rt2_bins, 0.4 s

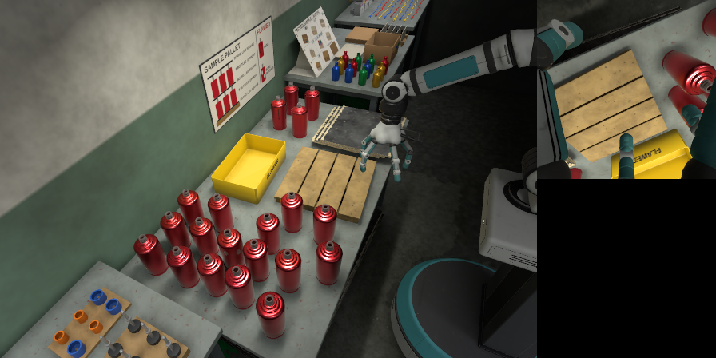R 492 51 302, -4 16 -99, 96 26 1, 131, tips 0 -72 147, 113 -36 129, 44 60 147, -44 60 147, -113 -36 129. Base. Camera 390 937 1040, 39 -62 -69, -88 -47 -8

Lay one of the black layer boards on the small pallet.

0 145 73 105 165 156 24 78 128 133 128 128 128 128 126 124 128 131 124 128 128 128 128 128 128 128
